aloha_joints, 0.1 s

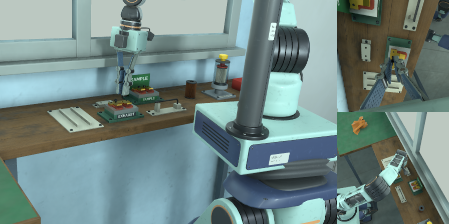R joints 15 43 58 108 -38 52 -68, 427 243 85, -6 9 -99, -80 -60 -1, 9. Torso joints 316. Camera -705 610 454, 85 -40 -35, -39 -92 8
[0.269, 0.742, 1.009, 1.887, -0.655, 0.908, -1.184, 0.06, 0.316]

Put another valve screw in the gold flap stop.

[0.264, 0.748, 0.999, 1.897, -0.667, 0.888, -1.176, 0.00, 0.316]
